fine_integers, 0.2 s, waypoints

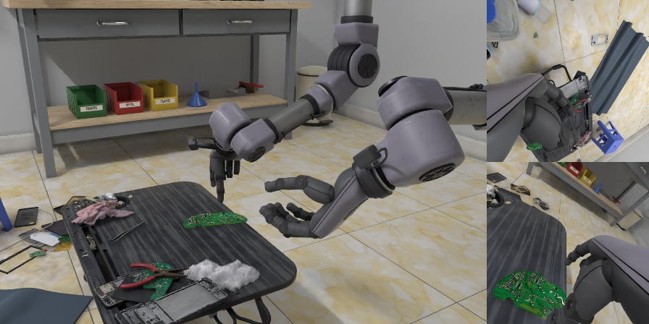R 323 -330 356, 1 0 -100, -32 -95 0, 54, tips 15 -1 125, 25 93 126, 5 44 74, -11 40 66, -27 37 60. L 429 97 523, 50 -86 -2, -15 -11 98, 19, tips 15 -30 124, 22 -64 125, 5 -64 125, -12 -64 122, -32 -65 109. Base. Camera 745 609 795, -44 -84 -34, -89 46 1
32323,-32996,35610,30958,-5132,128,5407,1522,-51,12457,2473,9334,12600,500,4377,7419,-1128,3982,6601,-2700,3745,6008,42921,9664,52254,15943,2738,5562,1893,1501,-2994,12449,2198,-6414,12544,500,-6361,12516,-1232,-6448,12178,-3179,-6480,10926,0,0,0

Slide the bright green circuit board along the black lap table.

32328,-32996,33484,30960,-5129,131,5414,1534,-58,12455,2471,9402,12570,500,4375,7357,-1127,3978,6536,-2706,3768,6038,42919,9665,50239,15946,2739,5561,1856,1512,-2998,12452,2178,-6387,12498,500,-6298,12447,-1277,-6438,12181,-3181,-6467,10925,-1,3,-1
